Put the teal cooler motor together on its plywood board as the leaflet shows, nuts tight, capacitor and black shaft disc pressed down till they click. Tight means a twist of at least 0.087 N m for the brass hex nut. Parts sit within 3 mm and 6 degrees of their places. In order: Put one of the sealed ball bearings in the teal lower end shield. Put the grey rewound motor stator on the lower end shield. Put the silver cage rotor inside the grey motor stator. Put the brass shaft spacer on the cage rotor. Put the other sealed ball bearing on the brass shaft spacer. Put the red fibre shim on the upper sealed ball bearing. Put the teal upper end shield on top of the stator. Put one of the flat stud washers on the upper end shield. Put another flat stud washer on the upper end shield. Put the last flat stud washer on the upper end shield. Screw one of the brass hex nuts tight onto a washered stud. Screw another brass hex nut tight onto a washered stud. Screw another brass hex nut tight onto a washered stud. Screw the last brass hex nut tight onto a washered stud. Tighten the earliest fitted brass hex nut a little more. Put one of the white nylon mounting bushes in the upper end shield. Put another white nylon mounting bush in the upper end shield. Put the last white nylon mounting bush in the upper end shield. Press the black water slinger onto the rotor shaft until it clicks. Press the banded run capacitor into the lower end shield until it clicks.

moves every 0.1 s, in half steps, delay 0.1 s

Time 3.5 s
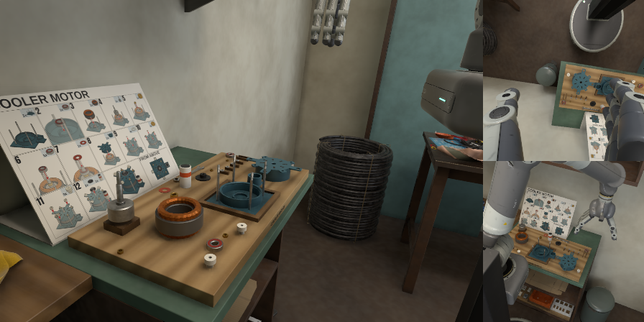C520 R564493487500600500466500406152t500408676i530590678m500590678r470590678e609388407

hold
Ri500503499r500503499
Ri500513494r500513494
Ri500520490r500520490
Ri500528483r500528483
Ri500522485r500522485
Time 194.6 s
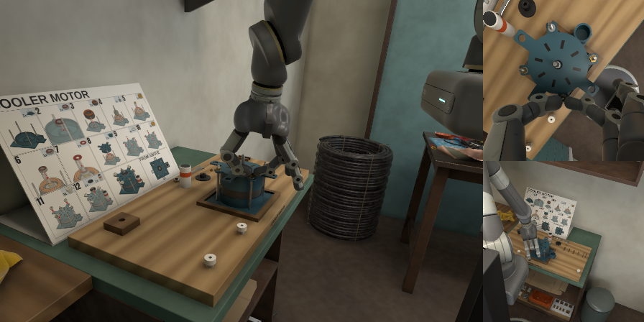C520 R511568410494598519599504512002t500486659i530594676m500511660r470600675e541416353

R498502501500496500500t500503498m500496498
R500502500500490497500t500499500m500499500r500501500
R500502500501472494500t500498500m500501500r500501500
R498502501503450490500t500497500m500503500
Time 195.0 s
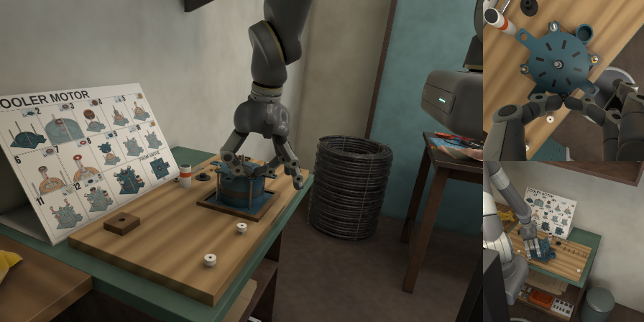C520 R511569410494598518598503517003t500486659i530594676m500512660r470600674e541416353

R500500503504424485500t500497500
R501500502506402481500
R500500500508392480500i500511494r500509494
R500500500506392481500i500520489r500514491
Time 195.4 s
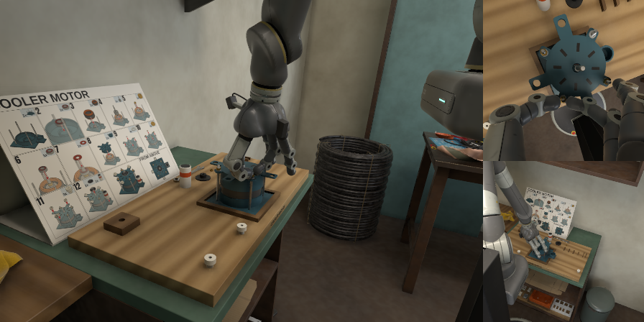C520 R511569411494598519569490572008t500483659i530595676m500514660r470600675e541413361

R500500500505392479500t500501499i500520489r500515490
R498498501507394478500i500515490r500515489
R498498501508394480500i500512491r500512491
R499500498505392479500
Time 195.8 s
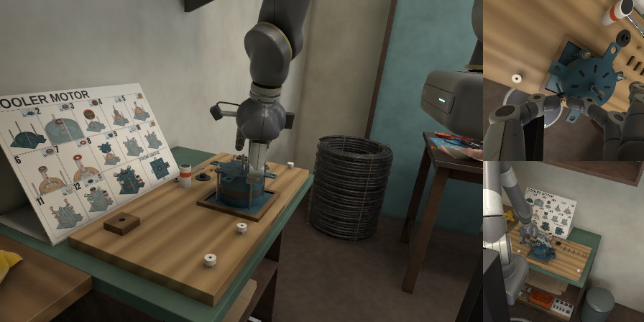C520 R510569411494598519491480598008t500483658i530617664m500514660r470618663e542411368

R502500499505392479500i500506495r500504496
R501500502506394481500
R500500500508394480500r500501499
R499500498507394478500
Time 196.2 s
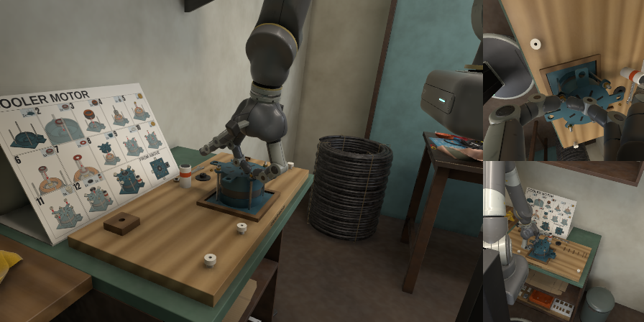C520 R510569411493598519419484557008t500483658i530623658m500514660r470623658e543409374

R500500500507394478500i500502498
R501500502506394481500
R502500499506394481500
R502500499507392478500
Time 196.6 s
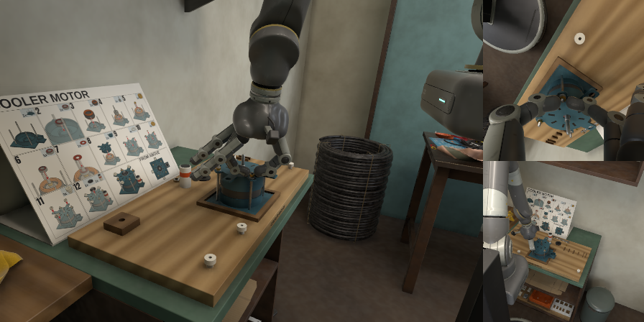C520 R510569411493598518402498478008t500483658i530623659m500514660r470625657e544408379

R500500500507392478500i500503497
R500500500508394480500
R500500500506394481500
R502500499506394481500
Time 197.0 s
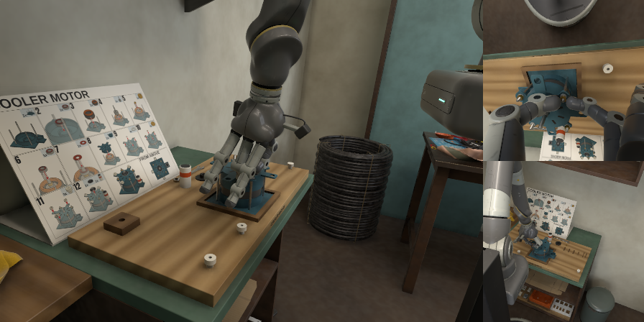C520 R511569410494598519452514413008t500483658i530623659m500514660r470624657e545408384

R501500502508394480500
R501500502508394480500
R500500500505394479500
R500500500506400481500
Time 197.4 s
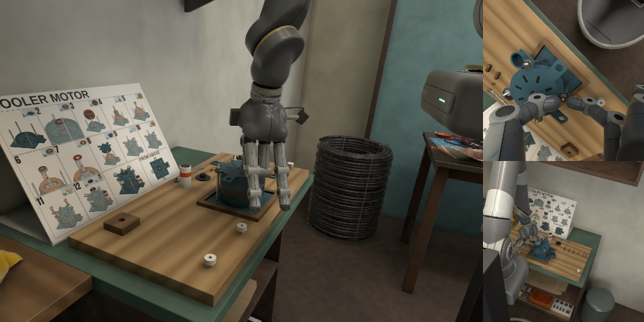C520 R511569410494598519533520408008t500483658i530622659m500514660r470624657e546407391

R500500500505438489500
R500500497502480496500
hold
hold
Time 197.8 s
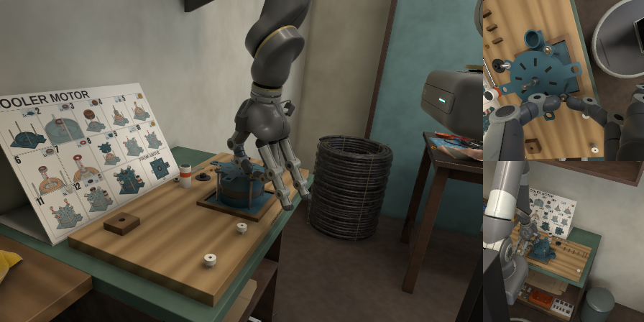C520 R511569410494598519567518428008t500483658i530622659m500514660r470624657e547407396

hold
hold
Rt500505500i500502498m500495500
R501500502497502500500
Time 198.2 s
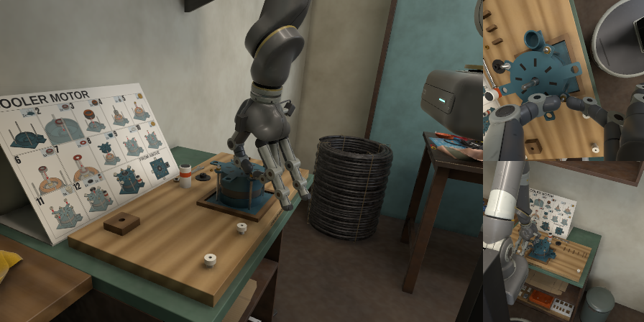C520 R511569410494598519567518428008t500483658i530622659m500514660r470624657e547408396

R501500502497512502500t500505500m500495500
R503500500496528505500t500500499m500498499
R502500499495560511500t500503497i500501499m500493496r500497502
R500502500494590516500t500506495i500498502m500489493r500493506
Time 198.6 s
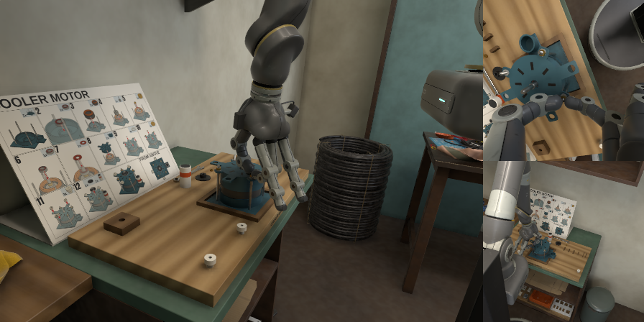C520 R511568410494598517553518417003t500485659i530621660m500512661r470624657e548407397

R500500500494604519500t500509494i500494505m500486491r500493506
R500500500494606519500i500492506r500492506
R500500500494608519500t500509495i500492506m500486492r500492506
R500500500494608519500i500493505r500492506
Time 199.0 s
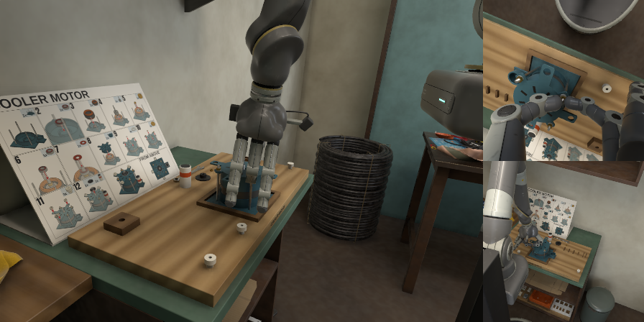C520 R511569410494598518475516404003t500485658i530614666m500511660r470615664e546407390

R500500500494606519500i500493504r500492505
R501500502494606519500i500494504r500492505
R501500502494606519500i500495503r500492505
R500500500494606519500i500494503r500492505
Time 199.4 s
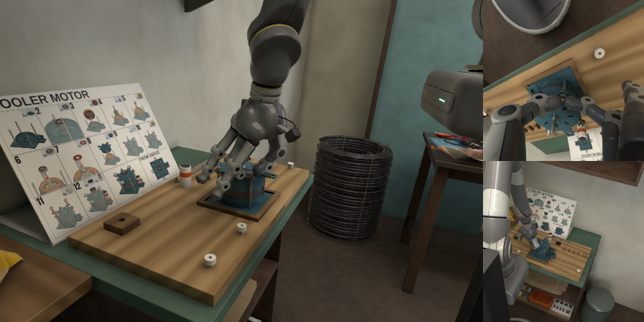C520 R511569410494598518411503454002t500486658i530607671m500512661r470606671e545408383

R498500501494604519500i500496502
R500500503492604520500t500508495i500496502m500485491
R501502502492606520500i500496502r500499500
R501502502494606519500
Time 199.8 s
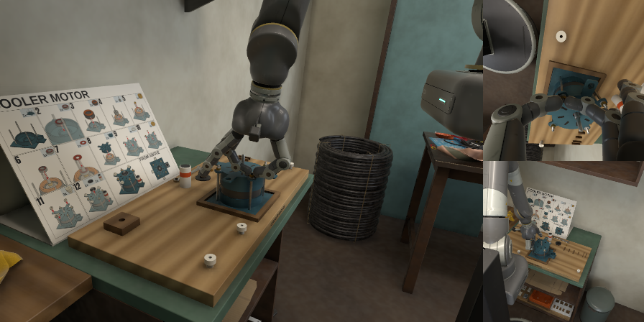C520 R511569410494598517406488534002t500486658i530601674m500512661r470599675e544408379

R500500503494606519500
R501502502494606519500i500497501r500497501
R501502502494604519500
R501502502494606519500
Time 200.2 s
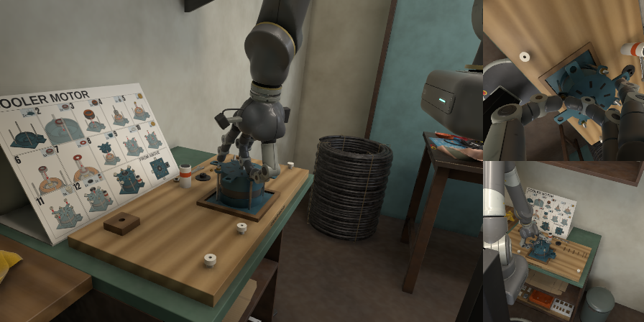C520 R511569410494598517464482591002t500486658i530597676m500512661r470598675e543409374

R501502502494606519500i500498501r500498501
R501502502494606519500
R503502500494606519500
R503502500494606519500
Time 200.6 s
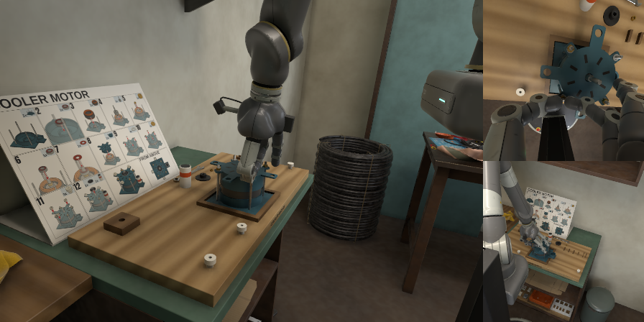C520 R511569411494598517545487588002t500486658i530595676m500511661r470595676e542411368

R503502500494604519500
R502502499494606519500
R502502499494606519500
R500502500496604518500
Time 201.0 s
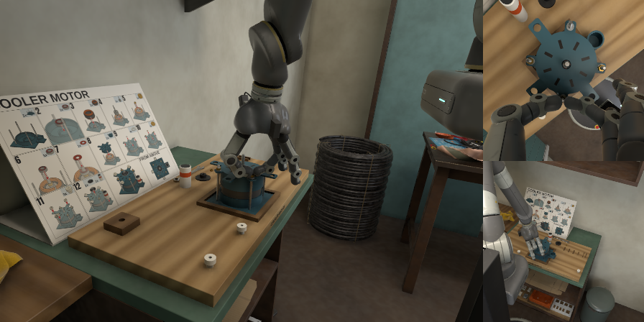C520 R511569411494598517596502527002t500485658i530594677m500511660r470595676e541414359

R500502500493606517500
R500502500494598516500
R500502500498560511500
hold
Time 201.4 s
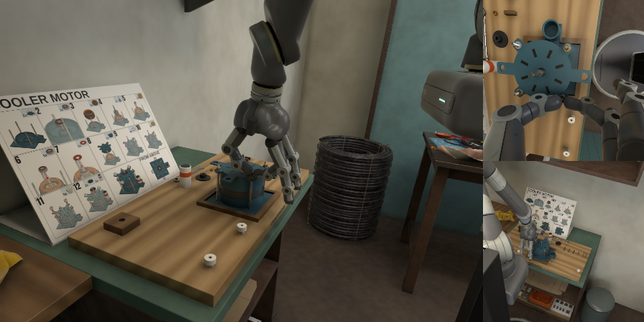C520 R511569410494598518588513454002t500485659i530594677m500511660r470595676e539421346

hold
hold
Rt500505497m500493496
R498502501499492498500t500499500m500499500
R498502501501472494500t500498500m500501500
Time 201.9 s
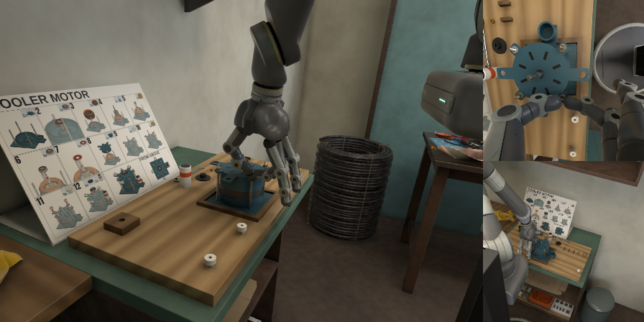C520 R511569410494598518586514451002t500485659i530594677m500511660r470595676e540421344

R501502502503450490500t500497500m500503500
R501500502505424487500
R501500502506400481500t500498500
R500500500506392481500i500506497r500505497
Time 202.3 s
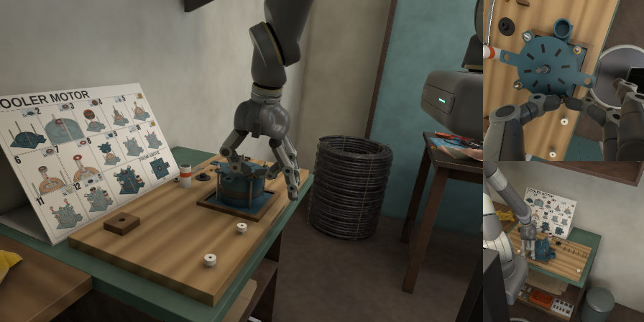C520 R511569410494598518599509486007t500483659i530594677m500513660r470595676e540418350

R498500501506390481500t500500499i500516491r500515492
R500498503506390481500t500501499i500519489r500517491
R500498500505392479500i500518488r500516490
R500498500507392478500t500501500i500514490r500514489
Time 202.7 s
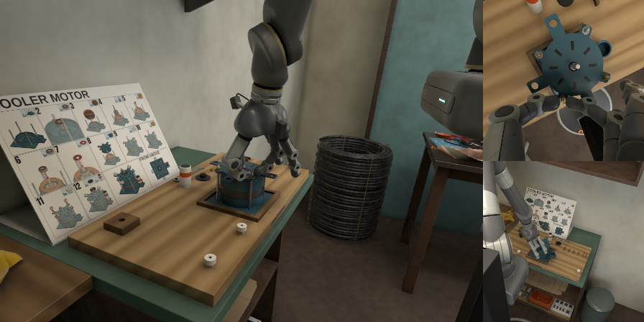C520 R511569411494598518576493564008t500482658i530608670m500514660r470608670e541413362

R500500500508392480500i500511492r500512491
R498500501506392481500i500507494r500509493
R500500500506392481500
R500500500506392481500i500502498
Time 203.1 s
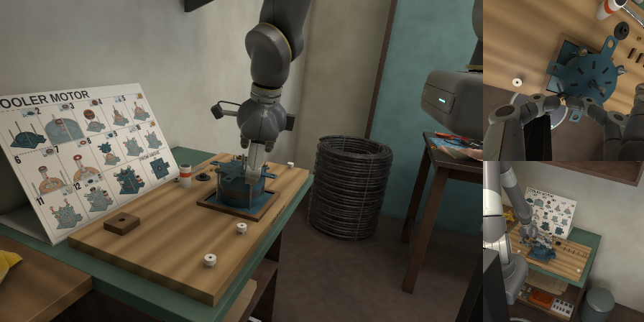C520 R511569411494598518501482598007t500483658i530623659m500514660r470623658e542411369

R499500498505392479500
R500500500505392479500
R500500500506392481500
R500500500508392480500
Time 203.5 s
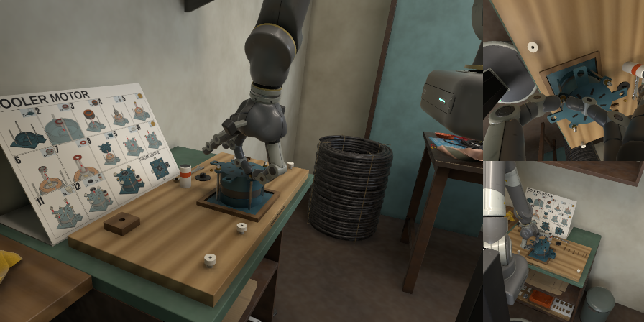C520 R511569411494598518425484564007t500483658i530625657m500514660r470624657e543409376

R500500500508392480500
R500500500506394481500
R500500500506394481500
R502500499508392480500
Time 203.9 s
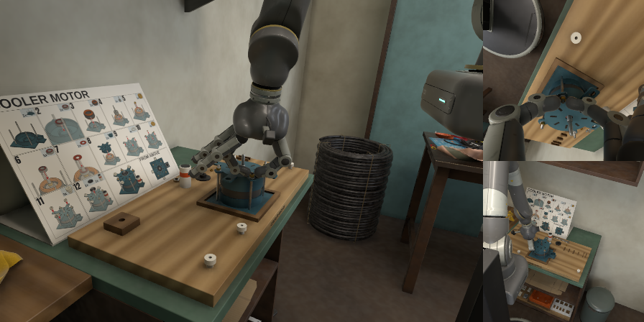C520 R510569410494598518401496486007t500483658i530625657m500514660r470624657e544408380

R502500499508392480500
R500500500506392481500
R501500502506392481500
R501500502508392480500
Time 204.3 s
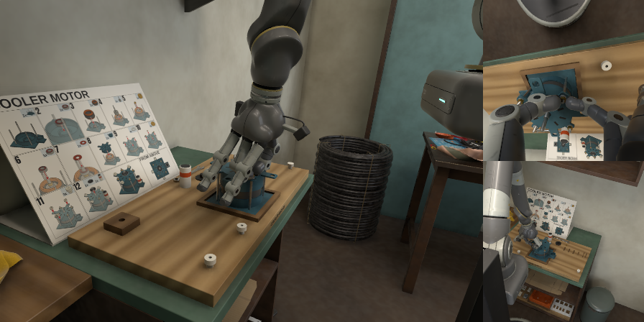C520 R511569410494598518445511417007t500483658i530625657m500514660r470624657e545408385

R502500499508394480500
R500500500508392480500
R501500502506392481500
R501500502506392481500
